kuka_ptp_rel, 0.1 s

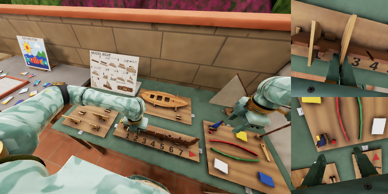R joints 98 59 -99 109 118 -99 -11, 453 -295 169, 0 0 -100, -100 -2 0, 55. L joints 71 39 -93 123 96 -103 -62, 339 134 57, -2 0 -100, 1 -100 0, 4. Torso joints 348. Base. Head 17 47. Camera 138 23 572, 65 20 -73, 29 -96 0

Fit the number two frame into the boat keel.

L: PTP_REL {A1 -0.30, A2 -0.04, A3 -0.04, A4 -0.23, A5 -0.39, A6 0.20, A7 -0.23}
L: GRIP(0.3)
